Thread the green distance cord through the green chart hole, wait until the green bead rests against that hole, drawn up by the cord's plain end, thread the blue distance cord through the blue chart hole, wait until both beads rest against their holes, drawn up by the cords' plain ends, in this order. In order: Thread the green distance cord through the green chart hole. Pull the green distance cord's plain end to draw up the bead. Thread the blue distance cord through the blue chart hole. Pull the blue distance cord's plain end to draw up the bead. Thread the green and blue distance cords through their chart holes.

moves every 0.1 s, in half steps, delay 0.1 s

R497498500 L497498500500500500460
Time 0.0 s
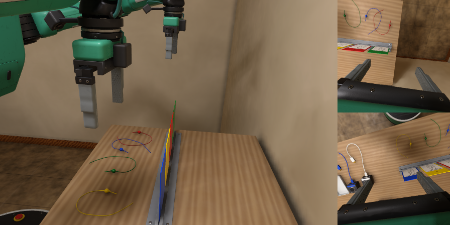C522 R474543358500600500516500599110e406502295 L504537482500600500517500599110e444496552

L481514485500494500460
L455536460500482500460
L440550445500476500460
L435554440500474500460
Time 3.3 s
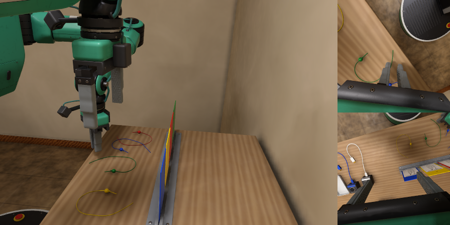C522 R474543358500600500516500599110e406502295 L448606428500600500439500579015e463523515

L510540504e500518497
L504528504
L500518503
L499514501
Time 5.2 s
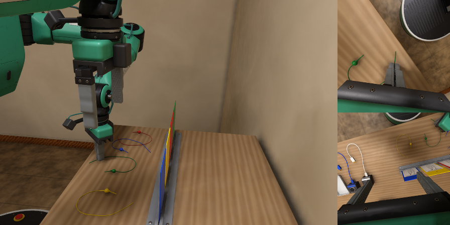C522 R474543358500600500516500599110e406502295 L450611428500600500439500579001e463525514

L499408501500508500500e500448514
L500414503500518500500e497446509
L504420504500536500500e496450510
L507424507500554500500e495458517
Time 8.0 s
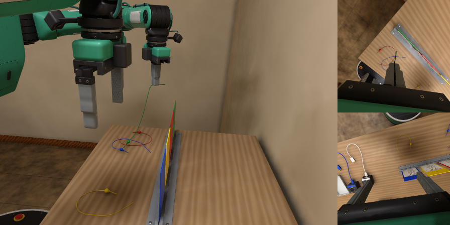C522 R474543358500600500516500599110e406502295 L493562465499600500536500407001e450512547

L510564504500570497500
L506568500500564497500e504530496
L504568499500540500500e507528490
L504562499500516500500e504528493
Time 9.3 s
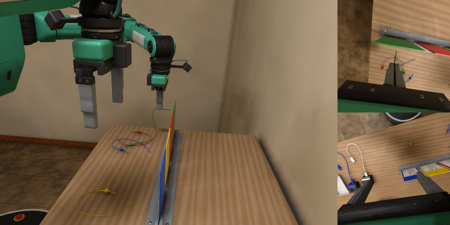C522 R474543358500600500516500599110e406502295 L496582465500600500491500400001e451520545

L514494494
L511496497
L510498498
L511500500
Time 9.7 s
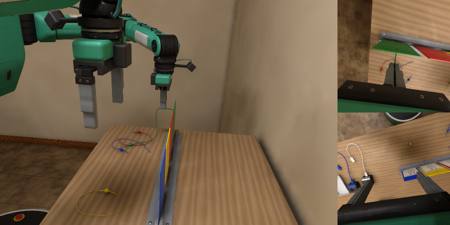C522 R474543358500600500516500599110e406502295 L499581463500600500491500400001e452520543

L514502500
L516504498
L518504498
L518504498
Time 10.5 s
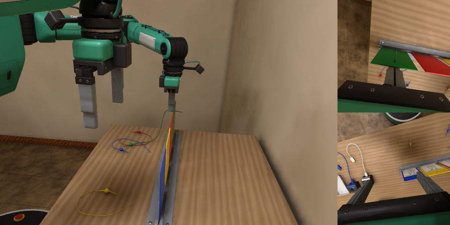C522 R474543358500600500516500599110e406502295 L506583463500600500491500400001e454521540

hold
hold
hold
L497498500
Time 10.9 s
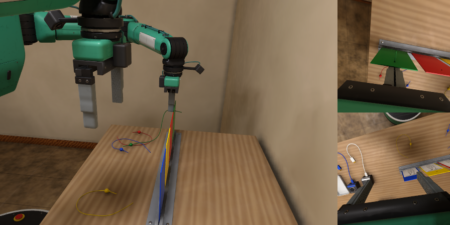C522 R474543358500600500516500599110e406502295 L506583463500600500491500400001e454521540

hold
hold
L497498500500500500512
hold
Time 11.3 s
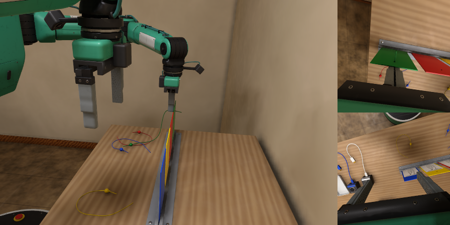C522 R474543358500600500516500599110e406502295 L506583463500600500491500400003e454521540

hold
hold
L497496500500500500516
L496480501
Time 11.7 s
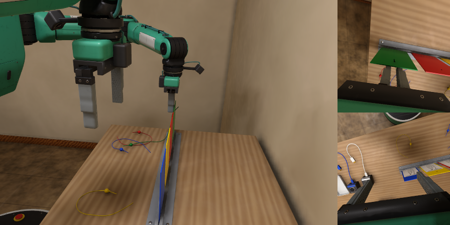C522 R474543358500600500516500599110e406502295 L506583463500600500491500400023e454521540

L493464502
L494456500
L500460500
L516476498
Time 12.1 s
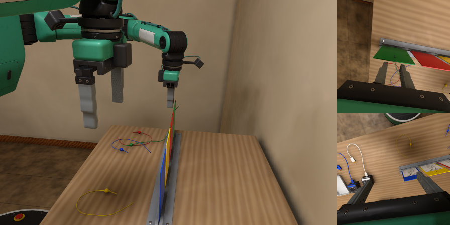C522 R474543358500600500516500599110e406502295 L505576463500600500491500400029e454518540

L530490498500502500500e510492479
L534502497
L528508497
L511520500
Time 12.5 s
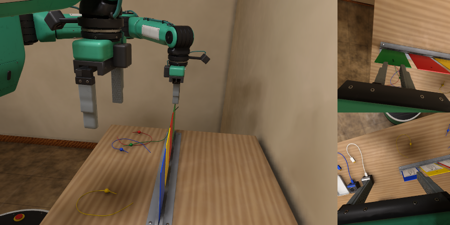C522 R474543358500600500516500599110e406502295 L512574462499600500490500400029e456518536

L499530501
L494536500
L494534500
L496520501
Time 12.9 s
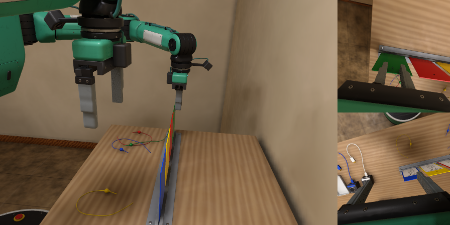C522 R474543358500600500516500599110e406502295 L512581462500600500491500400029e456521536

hold
L497498500
hold
L497498500500500500470
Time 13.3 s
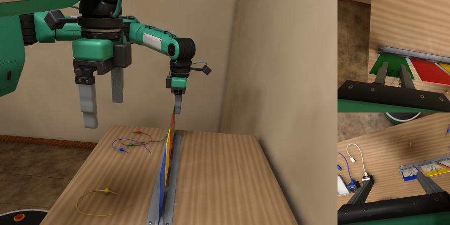C522 R474543358500600500516500599110e406502295 L512583462500600500490500400029e456522536

hold
hold
hold
L503498500500500497500
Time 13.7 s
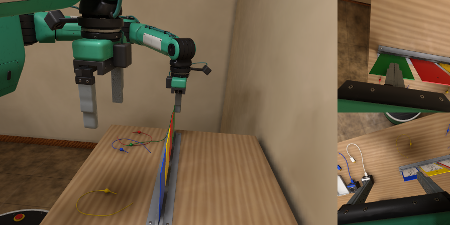C522 R474543358500600500516500599110e406502295 L512583462500600500490500400000e456522536

L524496498498500484500
L547494495497500472500
L558494495497500466500e500492500
L561496495495500465500
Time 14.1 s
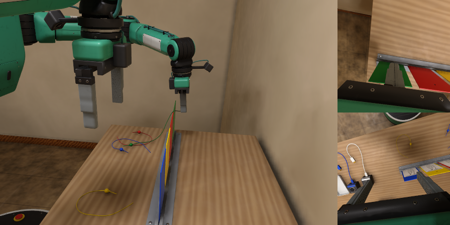C522 R474543358500600500516500599110e406502295 L521583461517599498490500400000e456521537

L566510495497500469500
L572528494497500475500
L575540492498500479500
L578546492498500479500
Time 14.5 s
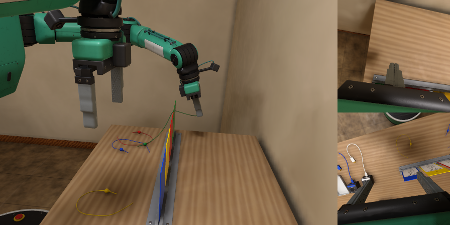C522 R474543358500600500516500599110e406503295 L537588460535593496490500400000e457525533

L579548493498500479500
L578548494498500482500e512532450
L578548494498500482500e513534440
L576546493498500482500e510536438
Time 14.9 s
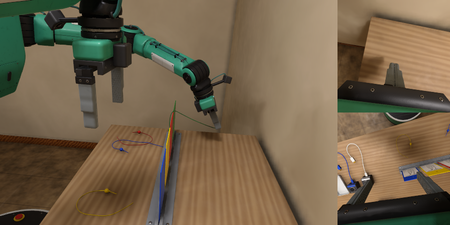C522 R474543358500600500516500599110e406502295 L555598459548588495490500400000e460531522

L569542495498500484500
L561534495498500487500
L548524496
L535516498
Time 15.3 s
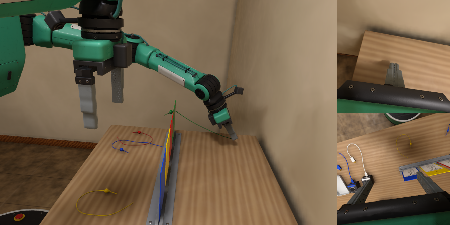C522 R474543358500600500516500599110e406502295 L568606457555584495490500400000e462538510

L518508501500500497500
hold
hold
hold
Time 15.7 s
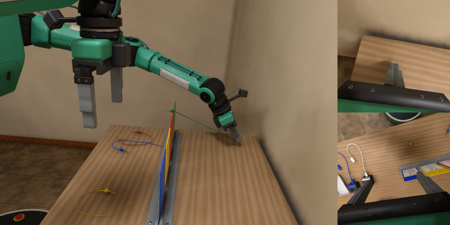C522 R474543358500600500516500599110e406502295 L571607457555583494490500401000e462539506

L492502500
L480502503
L472506506
L466512506
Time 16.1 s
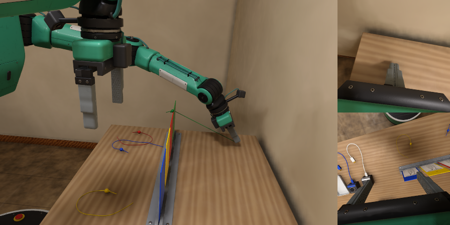C522 R474543358500600500516500599110e406502295 L567608457556583495490500401000e461539511

L462516505
L465516505
L477510503
L490502499500500500514
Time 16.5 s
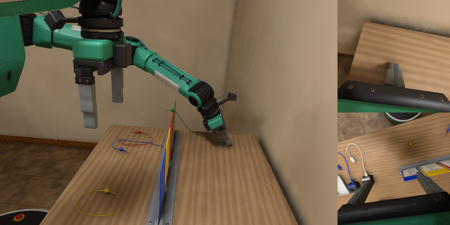C522 R474543358500600500516500599110e406502295 L561612458556583495490500400000e460540517

hold
hold
hold
hold
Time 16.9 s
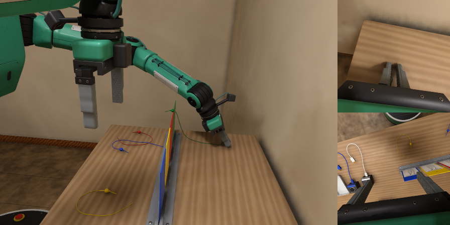C522 R474543358500600500516500599110e406502295 L561612458556583495490500400014e460540517

hold
hold
hold
L497498503
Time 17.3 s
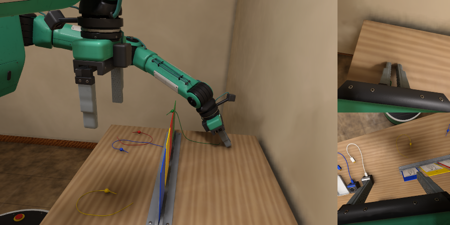C522 R474543358500600500516500599110e406502295 L561612458556583495490500400014e460540517

hold
hold
hold
hold
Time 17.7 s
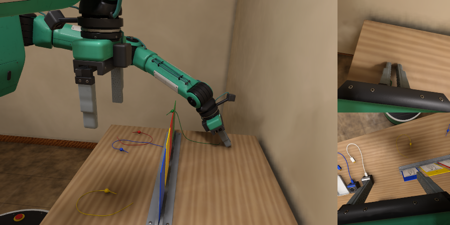C522 R474543358500600500516500599110e406502295 L561612458556583495490500400014e460540517

hold
hold
hold
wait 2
R499514535500470500460 L497464500500500500516
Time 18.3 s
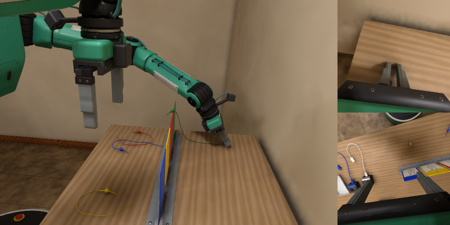C522 R474543358500600500516500599110e406502295 L561612458556583495490500400014e460540517

R500530569500438500460 L497432503499500501536e506462508
R500536583500426500460 L492414511499500507500e505452515
R500534583500428500460 L483412517502500513500
R499534582500428500460 L479408524503500517500
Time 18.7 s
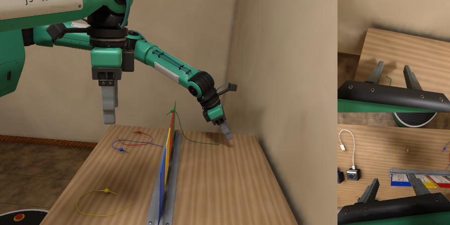C522 R474549372500600500473500596057e415506303 L560598459553585494490500400050e460531522

R500534581501428499478e545516546 L478406526503500520500
R500534581501428499500e543516547 L474410533502500521500
R499534579500428500500e543520550 L472414540502500521500
R500536581500428500500e543520556 L473424551503500520500
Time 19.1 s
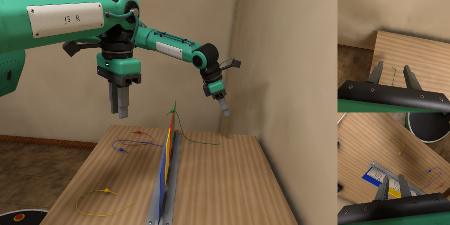C522 R474557389500600500426500568024e424509313 L555578466540591496490500400050e460520527

R500536581501428499500 L471434559502500518500
R499534579501428499500 L470444571502500518500
R499534579500428500500 L470448580502500516500
R500534581500428500500 L468454585503500514500
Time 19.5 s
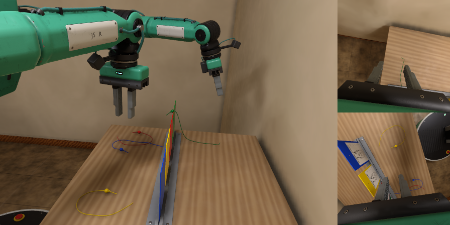C522 R475565407500600500402500519024e433514326 L549565480528596497490500400050e456515536

R500534581501428499500e532518567 L468458588503500514500e482482539
R500534578501428499500e531516566 L468460588502500516500e478478537
R499536576500428500500e527520570 L468458588502500516500
R497536578500428500500 L468458588503500514500
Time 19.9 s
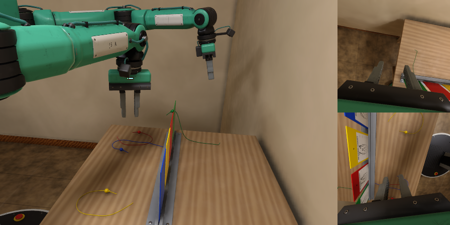C522 R475573425499600500406499465024e439518341 L542556499518598498490500400050e450510546

R500534578501426499500 L470460580502500513500
R500534578501426499500 L480476550
R499534576501428499500 L490490516501500504500
R500534575501430499500e511516575 L497496497501500501500
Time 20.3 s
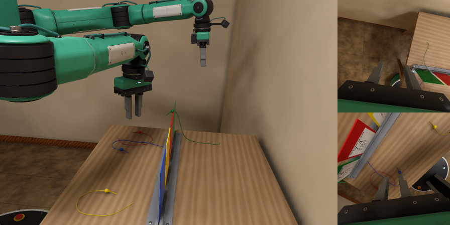C522 R475581442500600500439499421024e443523357 L537550513510599499490500401050e447508551

R500538572501432499500
R498546559501444499500
R498558542500460500500
R498572520500478500500
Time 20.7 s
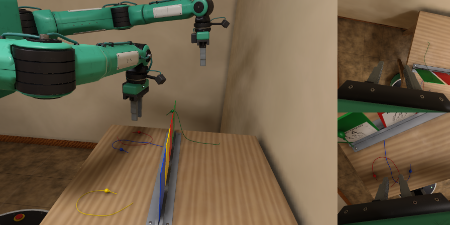C522 R475591457500600500480500402024e444528370 L538550513510599499490500400050e447509550

R497576506501492499500
R497550497e496526507
hold
hold
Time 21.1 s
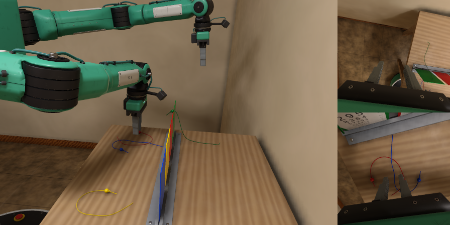C522 R476604458500600500487500401024e443534372 L538550513510599499490500401050e447508550

hold
hold
hold
L496496496
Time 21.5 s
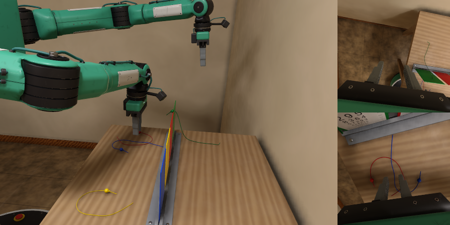C522 R475604458500600500487500401024e443534372 L538550513510599499490500400050e447508550

R497494497 L496496496
L497496497
hold
hold
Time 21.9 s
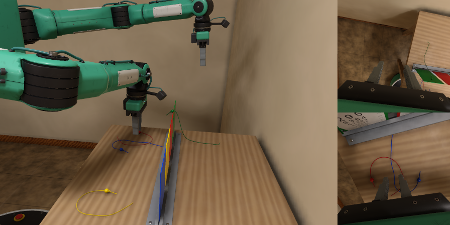C522 R475603458500600500487500401024e443533372 L538550512510599499490500400050e447508550

R499524499500498500490
R499546499
R497544497
R496528499
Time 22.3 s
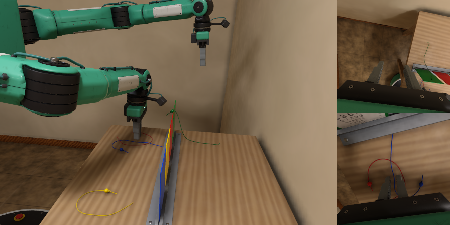C522 R476611458500600500487500401014e442538373 L538550512510599499490500400050e447508550

R496520499
R497514500
R499506499
hold
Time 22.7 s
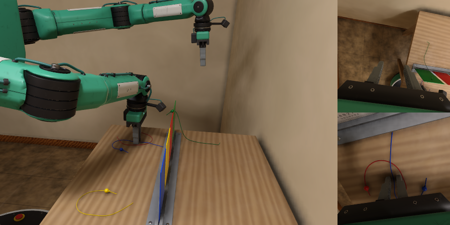C522 R475614458500600500487500401014e442540373 L537550512510599499490500401050e447508550

hold
R499500499
R499498499500498500497
R499496499
R499496499500500500497
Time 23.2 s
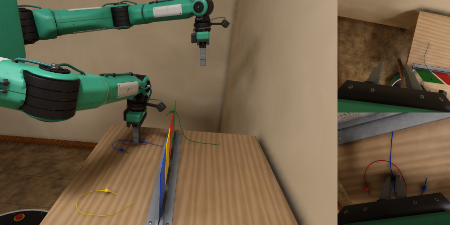C522 R475614458500600500488500401011e442540373 L538550512510599499490500400050e448508550

hold
R496498499500500500497
hold
R496498499500502500500
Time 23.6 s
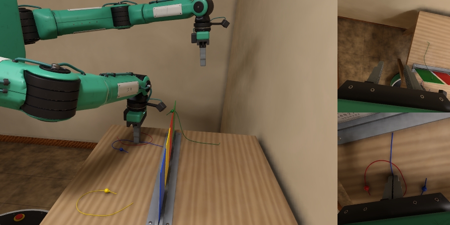C522 R475613458500600500488500401001e442540373 L538550512510599499490500401050e447508550

R482494507500510500500
R466490515501520499500e502496507
R459492519501522499500
R458496521500520500500
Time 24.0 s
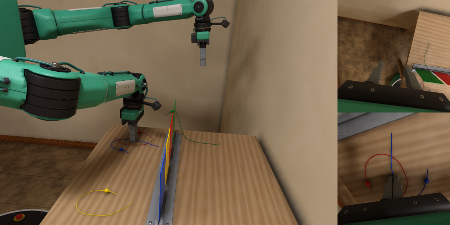C522 R470612461500600500477500403001e442539373 L538550512510599499490500401050e447508550

R457500522500520500500
R461502518500518500500
R475500509500512500500
R490498502500504500514
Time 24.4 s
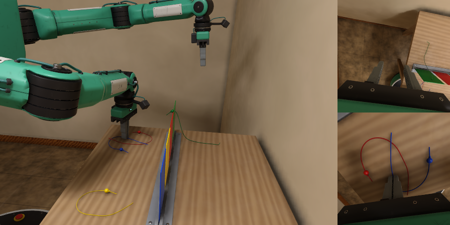C522 R462613465500600500465500407001e442540375 L538550512510599499490500401050e448508550

hold
hold
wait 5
R497500500
hold
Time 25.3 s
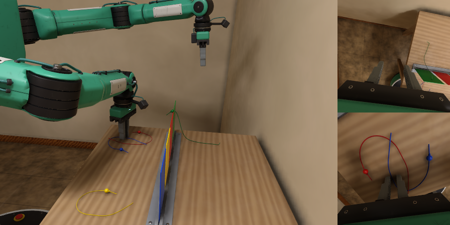C522 R462613465500600500465500406015e442540375 L538550512510599499490500401050e448508550

hold
hold
R511482494500502500500
R525468488500506500500
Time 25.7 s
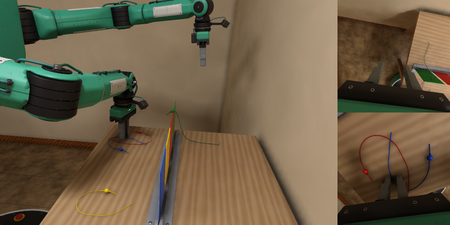C522 R463612465500600500464500407015e442540375 L538550512510599499490500400050e448508550

R536468482500516500500
R541478481500528500500
R544486481500534500500e501492499
R541490481500534500500e501492501
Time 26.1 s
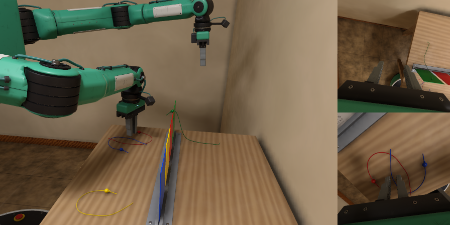C522 R472607461500600500448500415015e442537374 L538550512510599499490500400050e448508550

R524492487500522500500
hold
R499498499500502497500
R499498499
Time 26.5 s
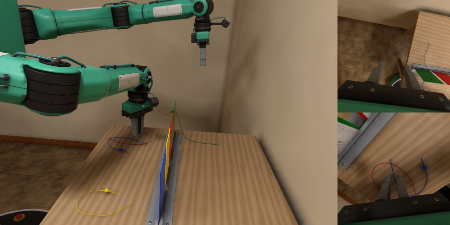C522 R476606460500600500439500421015e443537374 L538550512510599499490500401050e447508550

R499498499500500500500
hold
hold
R503516497
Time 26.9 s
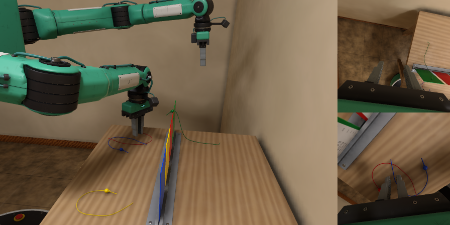C522 R476606460500600500439500421015e443537374 L538550512510599499490500400050e447508550

R507532496
R506530497
R500516497
R497510497
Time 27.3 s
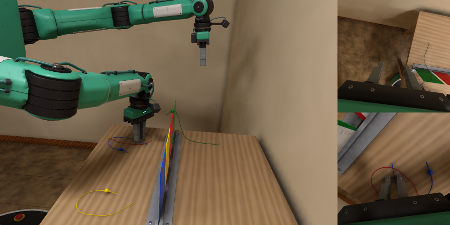C522 R477612460500600500439500421015e442540375 L538550512510599499490500401050e447508550

R496510499
R497506500
hold
hold
R499498499
